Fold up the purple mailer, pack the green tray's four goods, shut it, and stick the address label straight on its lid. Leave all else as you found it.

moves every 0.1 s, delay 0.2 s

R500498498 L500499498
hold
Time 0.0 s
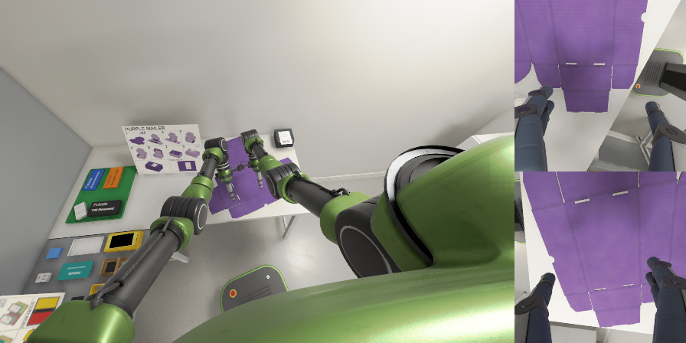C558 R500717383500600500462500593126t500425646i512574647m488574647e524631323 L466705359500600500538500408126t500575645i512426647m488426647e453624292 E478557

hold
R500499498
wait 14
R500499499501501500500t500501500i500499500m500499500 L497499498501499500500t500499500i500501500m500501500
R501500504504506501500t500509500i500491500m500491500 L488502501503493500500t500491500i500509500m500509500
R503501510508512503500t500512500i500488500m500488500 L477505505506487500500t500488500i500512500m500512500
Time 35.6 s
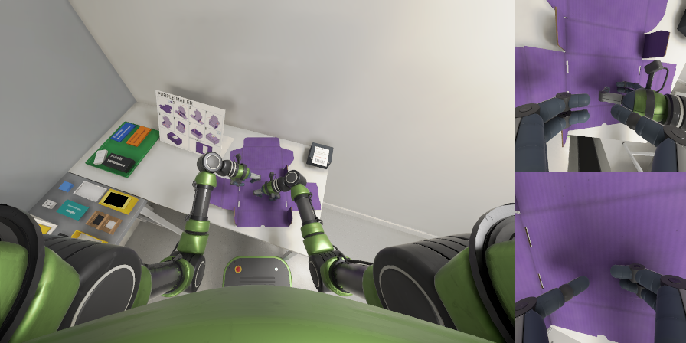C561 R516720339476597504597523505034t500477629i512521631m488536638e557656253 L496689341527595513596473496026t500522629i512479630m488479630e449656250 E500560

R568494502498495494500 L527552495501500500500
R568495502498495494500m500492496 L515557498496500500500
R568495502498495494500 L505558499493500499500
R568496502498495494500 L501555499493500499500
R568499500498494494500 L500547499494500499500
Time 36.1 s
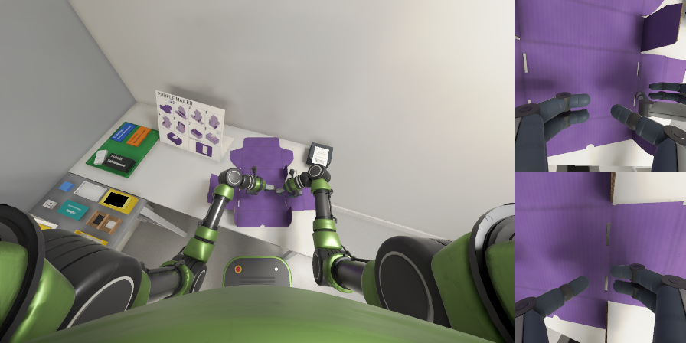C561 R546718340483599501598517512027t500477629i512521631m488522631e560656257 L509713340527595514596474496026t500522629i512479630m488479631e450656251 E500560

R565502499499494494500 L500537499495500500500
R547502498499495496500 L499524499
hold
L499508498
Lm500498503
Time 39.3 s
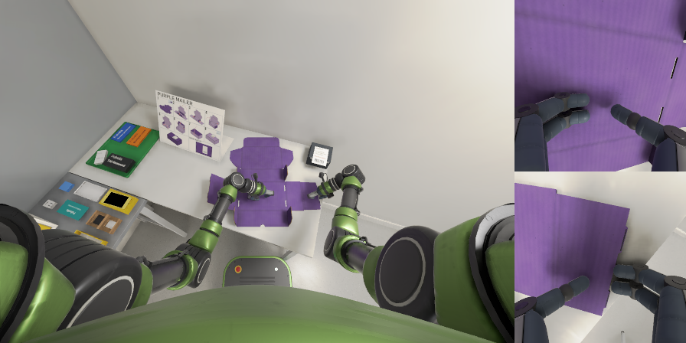C560 R578726341480597509594517528028t500478629i512525632m488521630e569653268 L509725340526596507597474498026t500522629i512478631m488480630e451656257 E500560

R496494501509509504500i500493498
R495493502508513504500 Lm500487508
R493491503507518504500i500492497
R492489504505520504500i500492497
R492487503502520505500i500491497
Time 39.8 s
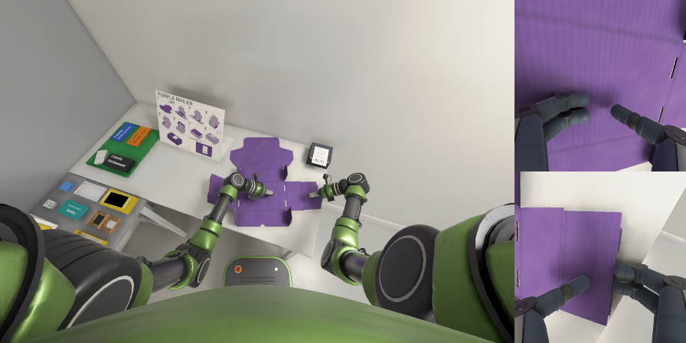C560 R577723342478594524597520513028t500478629i512524632m488522630e565655259 L509725340526596507597474498026t500522629i512478631m488480630e451656258 E500560

R492485503500518506500 Li500500501m500486508
R491483503499515506500 Li500501500
R488481503496513505500i500492496m500497500
R485480503492510504500 Lm500486509
R482481502490507504500i500494497m500496500
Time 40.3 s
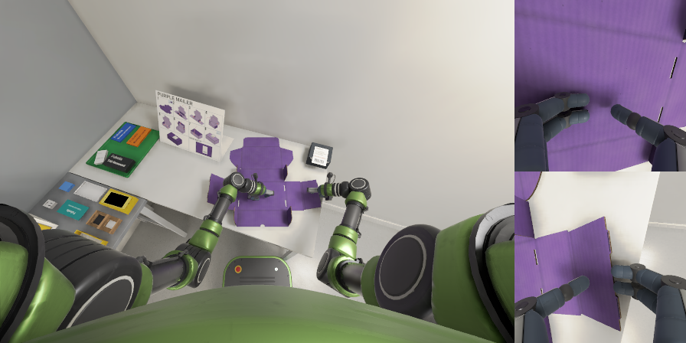C560 R575717344478593528596526491027t500478629i512520631m488524631e562656253 L509725341526596507597474498026t500522629i512478631m488480630e451656258 E500560

R481480502489503503500i500503501m500493499
R474472501490499503500i500505503m500491499 Lm500485509
R465464500492494502500i500506503m500490499
R455458499495490502500m500491498
R449459498497488501500
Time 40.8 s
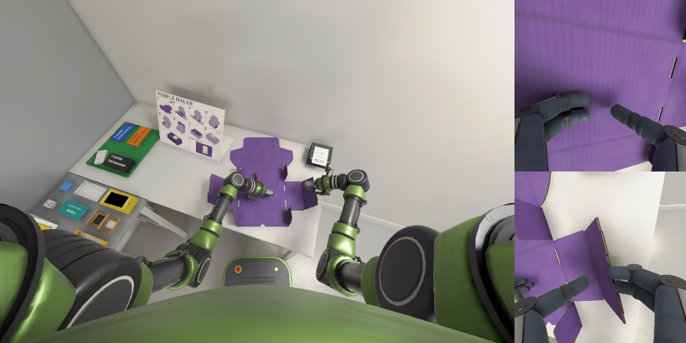C560 R566705344475596515595527485026t500478629i512520630m488521631e561656254 L509725341526596507597474498026t500522629i512479631m488480630e451656258 E500560

R451468498499488501500 Lm500484509
R457478498500490501500
R462486498500491501500m500499499
R462489498500493501500 Lm500483509
R453493499m500501500
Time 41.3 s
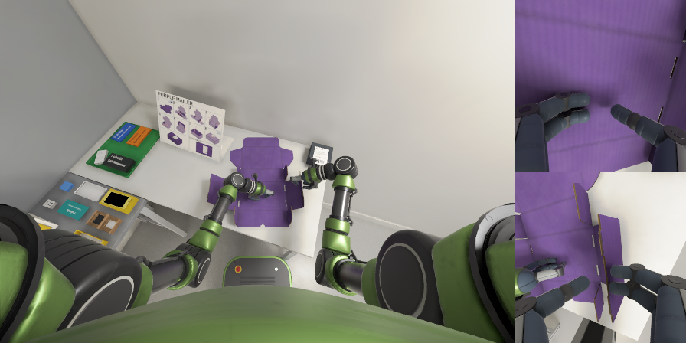C560 R549694343473596510596527498024t500478629i512521631m488517630e560656255 L509725340526596507597474498026t500522629i512479631m488480630e451656258 E500560

R446494499
R455479500500499500500m500502501 Lm500482509
R473464498501499500500m500502501
R493470482507500499500m500502501
R505491460513500498500m500502501
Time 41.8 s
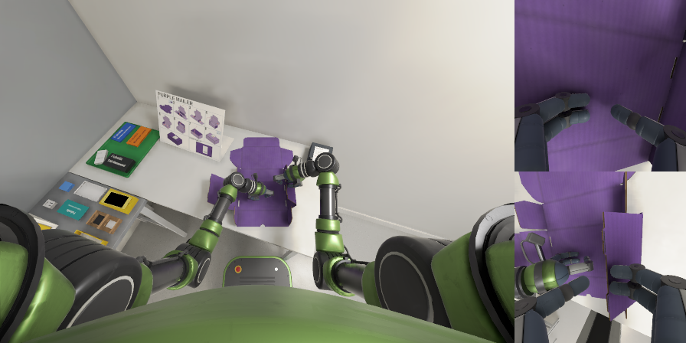C560 R531687343473596509596527503025t500478629i512521631m488519630e558656254 L509725340526596507597474498026t500522629i512479631m488480630e452656258 E500560

R509511444515501497500 Lm500481509
R508521438514501497500m500501500
R503527440510501497500
R499531442507501497500 Lm500481509
R496533443505501496500
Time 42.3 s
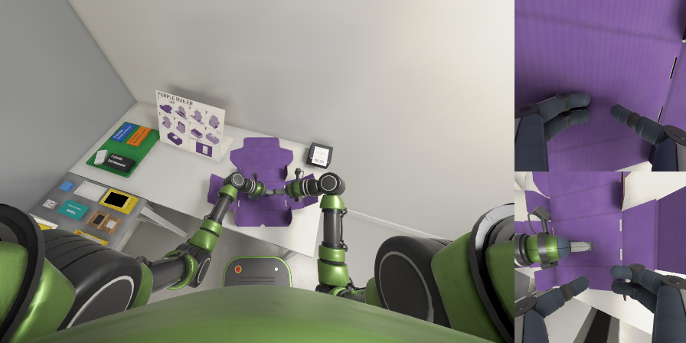C560 R533690321477593527597522506026t500478629i512521631m488521631e556655225 L509725341526596507597474498026t500522629i512479631m488479630e451656258 E500560

R496532446504501496500
R497523461 Lm500480509
R499512479
R500504494501500500500
hold
